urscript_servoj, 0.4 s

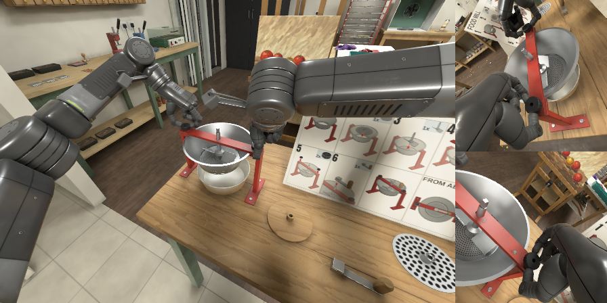R joints 131 16 -107 100 82 -76 90, 521 -4 986, 0 0 -100, 100 -9 0, 16, tips 17 25 106, 17 69 108, 7 44 74, -10 40 66, -21 39 59. L joints 104 33 -74 51 117 -95 -67, 603 217 986, 0 1 -100, 3 100 1, 7, tips 19 -33 106, 18 -64 106, 6 -45 63, -10 -43 56, -22 -42 51. Torso joints 190. Base. Camera 161 15 1282, 75 13 -65, 15 -99 -2
servoj([2.2941, 0.2851, -1.8622, 1.7507, 1.4378, -1.3344, 1.5681]) # right
rq_move(212) # right
set_thumb([0.017, 0.025, 0.106]) # right
set_index([0.017, 0.069, 0.108]) # right
set_middle([0.007, 0.044, 0.074]) # right
set_ring([-0.010, 0.040, 0.066]) # right
set_little([-0.021, 0.039, 0.059]) # right
servoj([1.8181, 0.5779, -1.2885, 0.8944, 2.0346, -1.6637, -1.1733]) # left
rq_move(237) # left
set_thumb([0.019, -0.033, 0.106]) # left
set_index([0.018, -0.064, 0.106]) # left
set_middle([0.006, -0.045, 0.063]) # left
set_ring([-0.010, -0.043, 0.056]) # left
set_little([-0.022, -0.042, 0.051]) # left
set_torso([0.190])
set_base([0.000, 0.000, 0.0000])

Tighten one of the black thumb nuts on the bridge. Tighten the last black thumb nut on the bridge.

servoj([2.2930, 0.2842, -1.8625, 1.7480, 1.4379, -1.3339, 1.5667]) # right
set_middle([0.007, 0.044, 0.073]) # right
set_little([-0.022, 0.039, 0.059]) # right
servoj([1.8175, 0.5751, -1.2883, 0.8890, 2.0363, -1.6661, -1.1807]) # left
rq_move(226) # left
set_thumb([0.019, -0.029, 0.106]) # left
set_index([0.018, -0.066, 0.107]) # left
set_middle([0.006, -0.045, 0.064]) # left
set_ring([-0.011, -0.043, 0.055]) # left
set_little([-0.021, -0.042, 0.052]) # left
